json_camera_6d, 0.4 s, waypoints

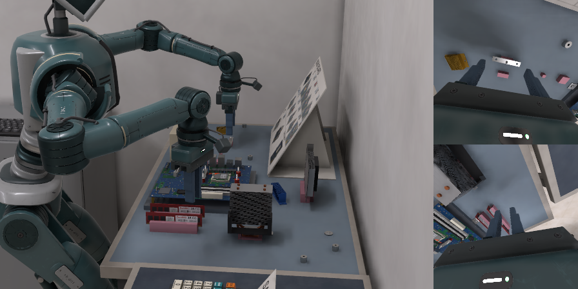R -52 110 1457, -1 94 33, -44 29 -85, 19. L 44 -57 2117, 0 94 34, -10 34 -93, 84. Base. Camera 708, 0 -94 -33
{"right": {"position": [-0.052, 0.110, 1.457], "rotation": [0.898, 0.149, -0.414, -0.440, 0.292, -0.849], "gripper": 0.019}, "left": {"position": [0.044, -0.057, 2.117], "rotation": [0.995, 0.031, -0.098, -0.103, 0.340, -0.935], "gripper": 0.084}, "base": [0.000, 0.000, 0.000]}

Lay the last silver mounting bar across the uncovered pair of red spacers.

{"right": {"position": [-0.052, 0.110, 1.457], "rotation": [0.898, 0.149, -0.414, -0.440, 0.292, -0.849], "gripper": 0.019}, "left": {"position": [0.044, -0.020, 2.127], "rotation": [0.995, 0.038, -0.096, -0.103, 0.331, -0.938], "gripper": 0.084}, "base": [0.000, 0.000, 0.000]}
